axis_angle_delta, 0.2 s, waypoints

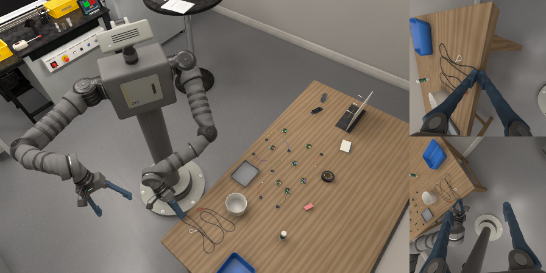R 579 -251 289, 26 27 -93, 0 -96 -28, 124. L 606 -18 10, 58 29 -76, -68 -34 -65, 0. Camera 1150 -24 1300, -58 17 -80, 36 93 -6

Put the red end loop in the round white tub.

left position: 0.9 0.4 3.2; rotation: -0.09 0.70 0.71 0.1
